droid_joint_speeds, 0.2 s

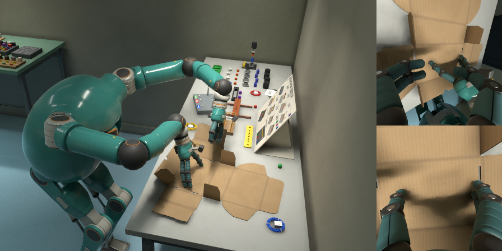R joints 121 42 -84 106 -108 84 5, 528 -7 19, 37 -5 -93, -5 -100 3, 126, tips 0 -76 145, 12 74 147, -12 74 146. L joints 114 67 -70 91 -64 70 -44, 572 97 115, 3 -51 -86, -3 -86 51, 48, tips 0 33 129, 12 -33 131, -12 -32 131. Torso joints 347. Base. Camera 844 -1061 943, -27 80 -53, 94 34 3

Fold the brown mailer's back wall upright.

[-0.07, -0.03, -0.04, -0.03, -0.04, -0.05, 0.00, 0.06, 0.000, 0.000, 0.000, 0.000, 0.000, 0.000, 0.000, 0.000, 0.000, 0.09, -0.60, -0.10, -1.00, -0.24, 0.25, -0.39, 0.62, 0.000, 0.000, 0.000, 0.000, 0.000, 0.000, 0.000, 0.000, 0.000, 0.027, 0.000, 0.000, 0.00]
